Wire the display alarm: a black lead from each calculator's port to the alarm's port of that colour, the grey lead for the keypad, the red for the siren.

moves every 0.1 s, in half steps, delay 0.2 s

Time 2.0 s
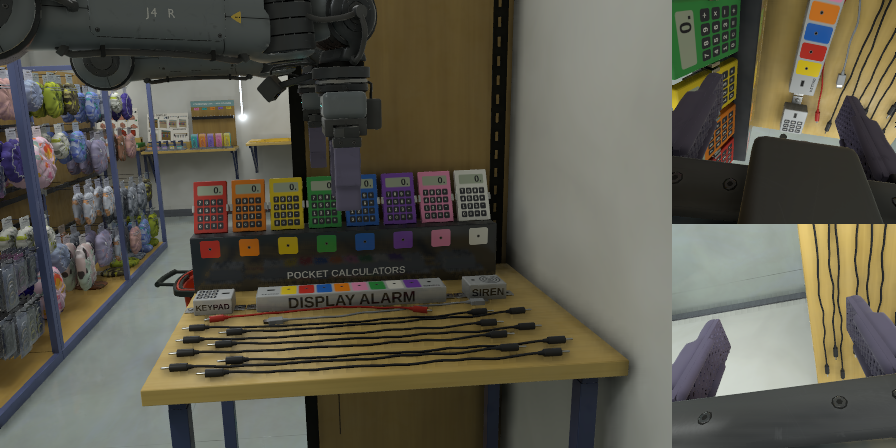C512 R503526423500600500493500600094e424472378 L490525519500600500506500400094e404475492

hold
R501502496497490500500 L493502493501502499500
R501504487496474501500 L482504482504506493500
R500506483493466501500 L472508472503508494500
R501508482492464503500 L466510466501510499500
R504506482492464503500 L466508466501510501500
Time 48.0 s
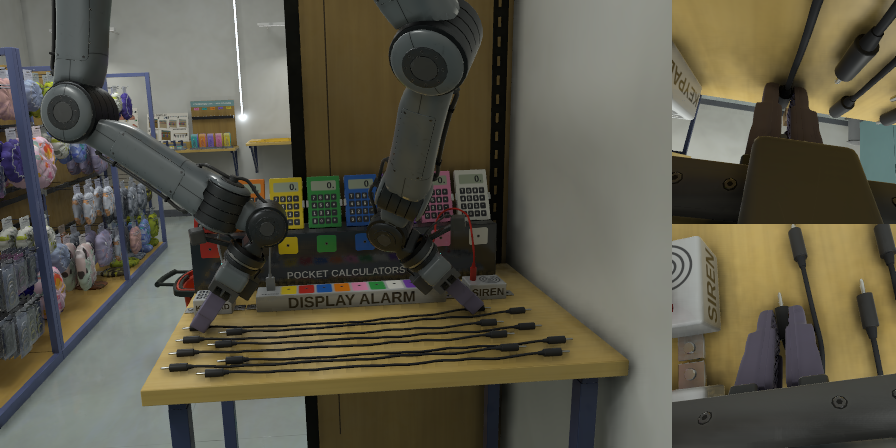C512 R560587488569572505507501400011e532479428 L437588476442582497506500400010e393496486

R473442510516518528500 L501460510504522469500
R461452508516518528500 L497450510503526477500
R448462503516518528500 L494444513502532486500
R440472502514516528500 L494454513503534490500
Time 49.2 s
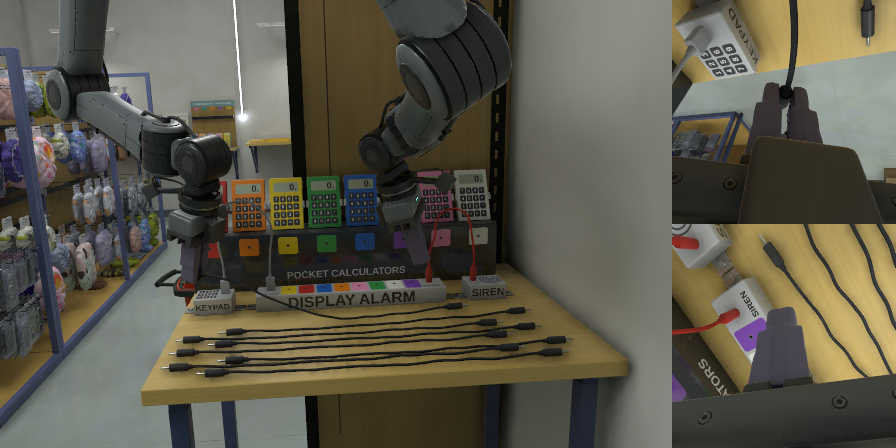C512 R536567490530595513471522407000e532486402 L435568481478595521458510410010e378487520

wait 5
R500502500500498498516
R506510499495490493500
R512520500490484485500
R512524500487480480500
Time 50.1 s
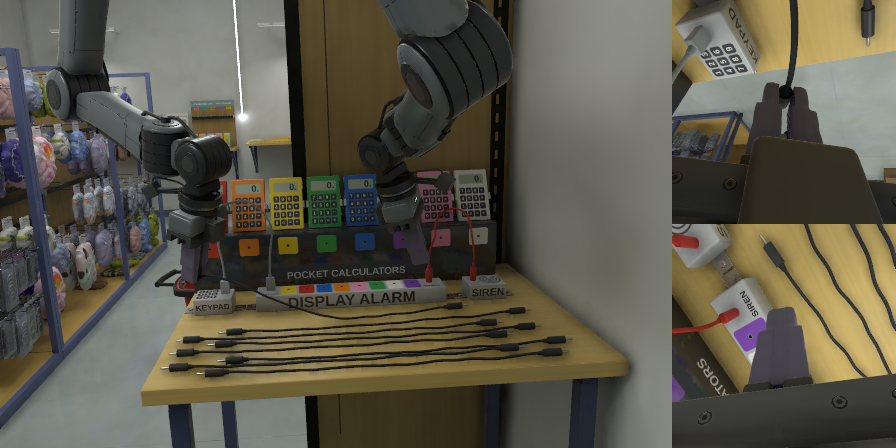C512 R536567490531594513473521406000e532486402 L435568481478595521458510410010e378487520

R512524500487478480500
R512524500487478480500
R512524500489478479500
R512524498489478481500
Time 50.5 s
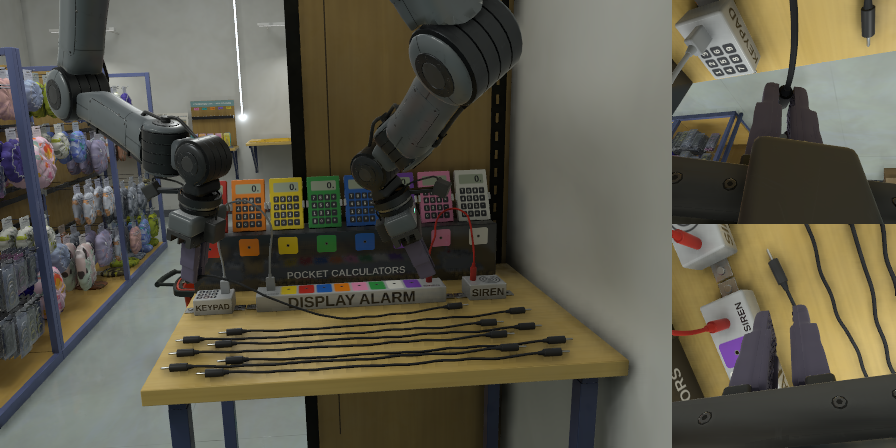C512 R539572490543590509491515402016e536482408 L435568481478595521458510410010e378487520

R512524498487478482500
R510524501487478480500
R510522501487480482500
R506512499492488489500
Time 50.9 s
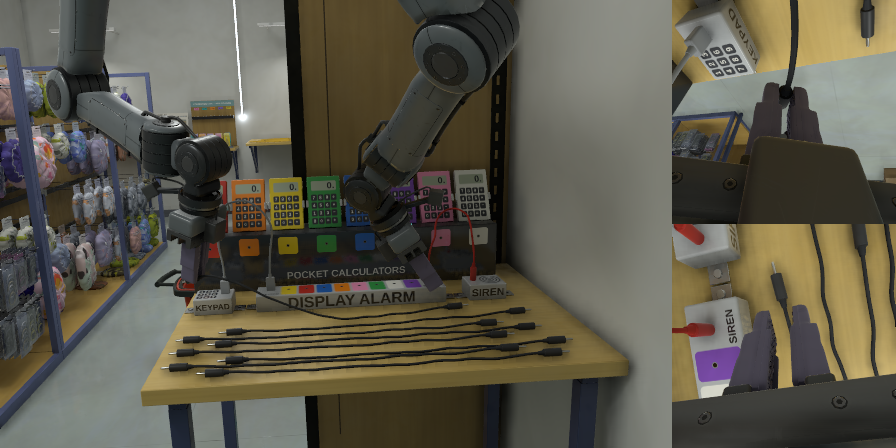C512 R542578490554583510509505401016e538479417 L435568481478595521458510410010e378487520

hold
hold
hold
hold
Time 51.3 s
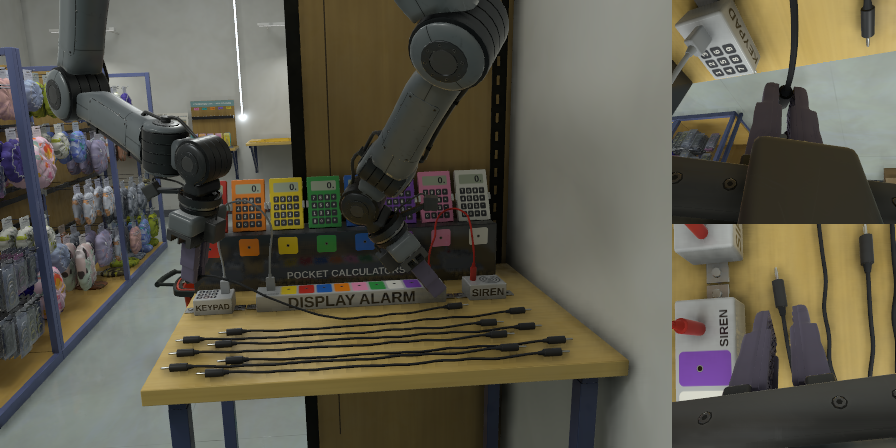C512 R543580490560580510517500401016e537478422 L435568481478595521458510410010e378487520

hold
R521514505503500490500
R540526511503500479500
R536524511503498481500
R523520509502498488500
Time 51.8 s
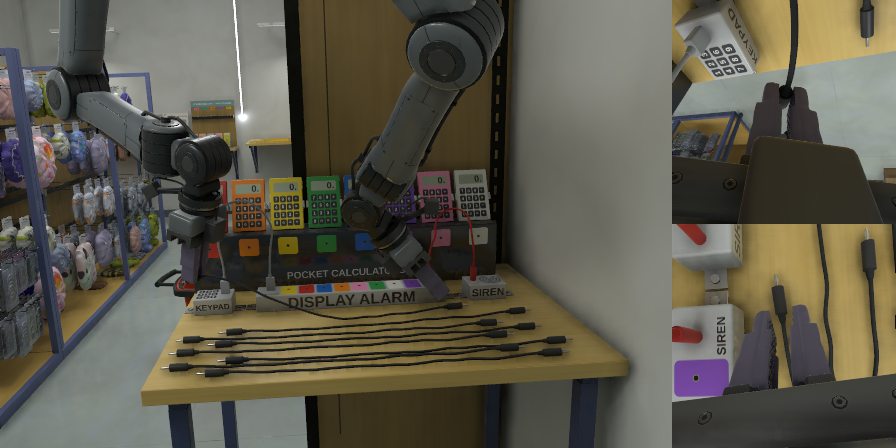C512 R545582490562578511517500401016e537478424 L435568481478595521458510410010e378487520

R514520502501500494500
R506518501
R504510501
hold
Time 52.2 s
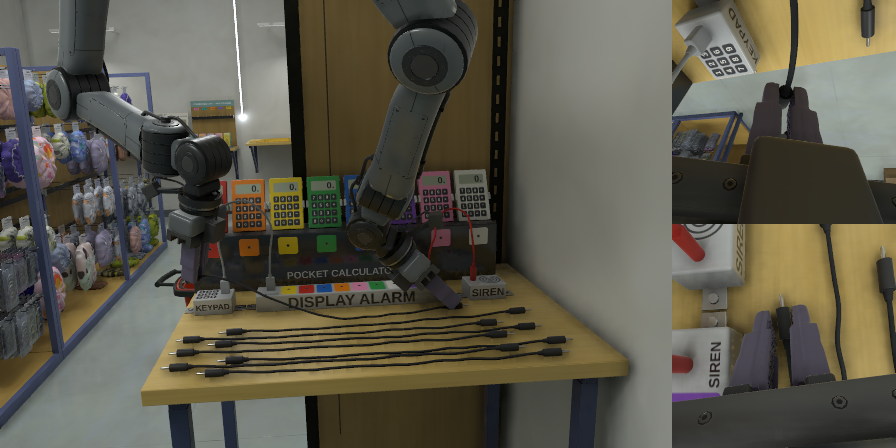C512 R551587492570571512518500402016e531479430 L435568481478595521458510410010e378487520

hold
R500500500500500500484
hold
hold
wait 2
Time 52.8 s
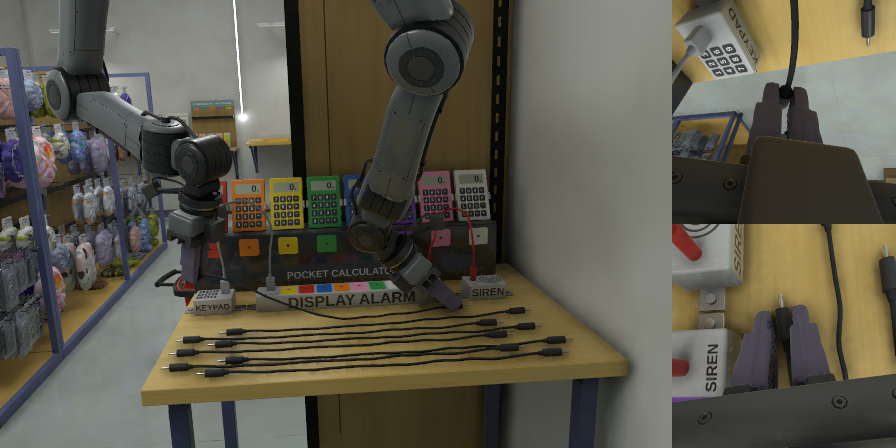C512 R551588492570571512518500402016e530479431 L435568481478595521458510410010e378487520

hold
hold
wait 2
R494474497506508513500 L498490502499510494500
R487446496512516527500 L497478505498518486500
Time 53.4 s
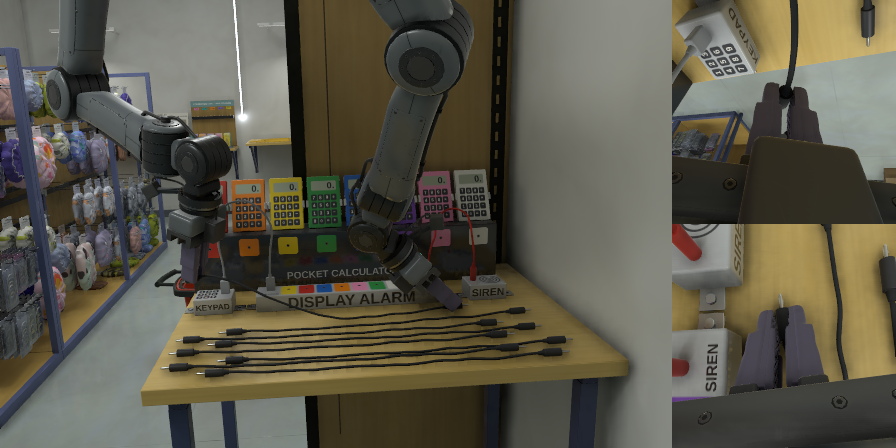C512 R551588492570571512518500402011e530479431 L435568481478595521458510410010e378487520

R488434498514520530500 L497474506498520484500
R478442499514520528500 L495474507498522488500
R465454497514520528500 L491472505499524492500
R457464498514518530500 L493472507499524494500
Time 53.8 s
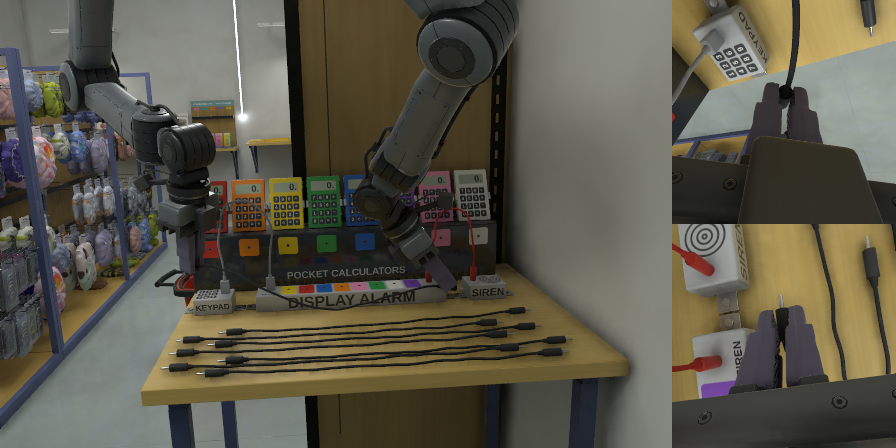C512 R549578492559580512507509401011e539477420 L435564482488597522449513415010e380483530

R449472499514518530500 L495476507501524496500
R443476500514520528500 L495482505506524497500
R441478500514520528500 L495484505506524499500
R442480502514518528500 L497484505506524501500
